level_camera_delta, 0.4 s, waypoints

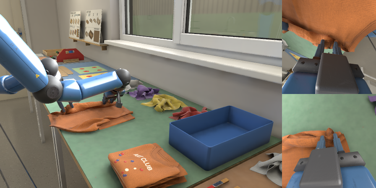R -168 394 1075, -39 69 60, 84 1 54, 30. L -342 385 967, 12 91 40, -83 31 -47, 30. Base. Camera 1209, 0 32 95, 100 0 0

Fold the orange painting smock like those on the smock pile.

R501498498499500500500 L497496500499500498500 B500500500
